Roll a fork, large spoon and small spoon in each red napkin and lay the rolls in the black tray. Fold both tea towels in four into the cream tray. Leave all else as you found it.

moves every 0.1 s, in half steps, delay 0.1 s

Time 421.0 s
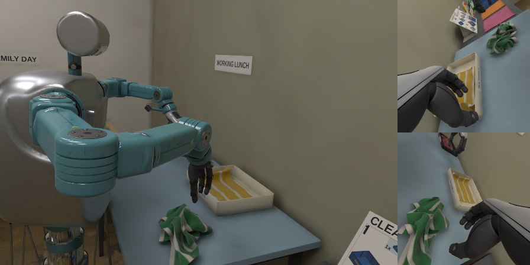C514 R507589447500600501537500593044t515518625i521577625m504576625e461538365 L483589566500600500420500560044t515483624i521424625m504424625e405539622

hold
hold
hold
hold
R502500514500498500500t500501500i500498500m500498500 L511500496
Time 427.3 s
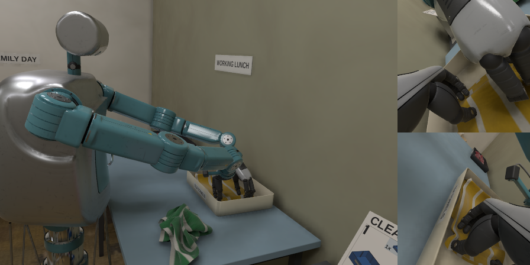C514 R527629527504600501486500599023t515526625i521563626m504564625e485563454 L553629537512599507445501583025t516474624i521434625m504435625e469563563

Rt500506500i500492499m500495500 Lt499496500i500505500m500504500
Rt501506500i500492500m500495500 Lt499496500i501505500m500504500
Rt501506500i500494500m500494500 Lt499496500i501505500m500504500
Rt501507499i500493499m500494499 L499508504t499496500i500506500m500505500
Rt501507499i500492498m500494499 Lt499495500i500506500m500505500
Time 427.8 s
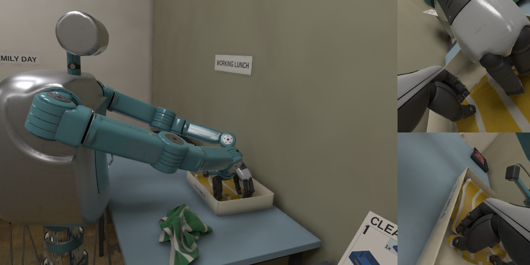C514 R528629527504600501486500599010t514531625i521555626m504558626e485563454 L553629537512599507445501583015t516470624i521440626m504440625e469563563

Rt501507500m500494500 L499510504t499495500i500506500m500505500
Rt501501500i500494499m500495500 Lt499495500i500506500m500505500
Rm500494500 Lt499494500i500506500m500505500
R500510500t501503499i500498499m500495499 Lt500493499i500502499m500505500
Rt502515496i499495498m500496497 L497510504t500497499m500506500
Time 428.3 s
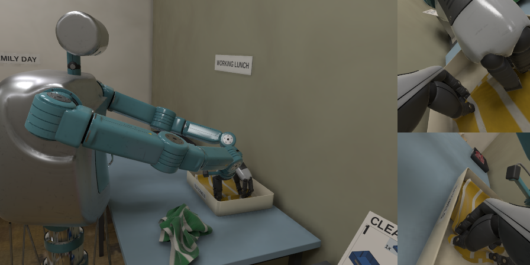C514 R528629527504600501485500599003t514532625i521549625m504552627e485563454 L553629537512599507445501583005t515466626i521446627m504447626e469563563

Rt503525492i499489495m501494496 Lm500507499
Rt504531487i498484492m501491494 Lt501487496i499510497m500504497
Lt502476492i499516495m500506495
Rt503527488 Lt503469488i498520492m501509494
Lm501509495
